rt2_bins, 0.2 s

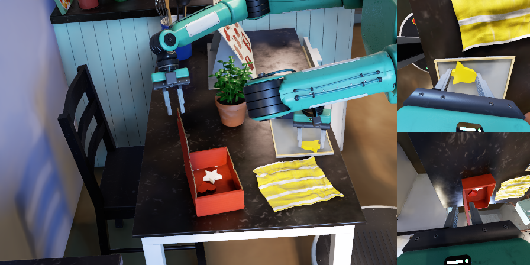R 723 2 185, -12 54 -83, -98 -20 1, 28. L 308 -19 19, 0 0 -100, 98 -21 0, 58. Base. Camera 559 1400 1043, 6 -83 -56, -100 -2 -8

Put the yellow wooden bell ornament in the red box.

0 128 128 128 128 128 128 191 128 129 164 128 128 128 144 128 128 128
